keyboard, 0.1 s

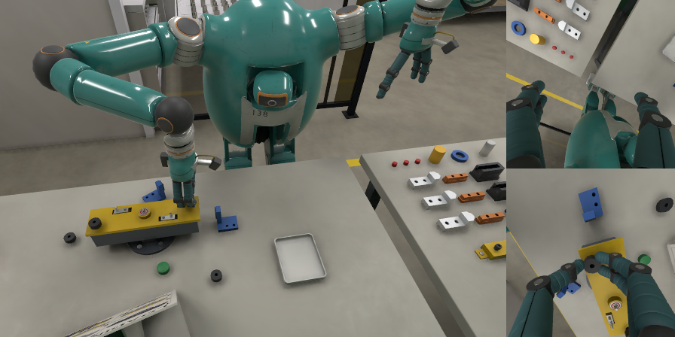R -143 592 502, 0 100 0, -5 0 -100, 16, tips 0 -17 144, 12 14 146, -12 18 146. L 369 396 702, 0 100 -1, -81 -1 -59, 126, tips 0 75 145, 12 -74 147, -12 -74 147. Base. Camera 1548, 1 70 71, 100 -2 0

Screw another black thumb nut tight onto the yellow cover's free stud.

R> e12 x15 thumb 0 -3 2 index 0 2 1 middle 0 2 1
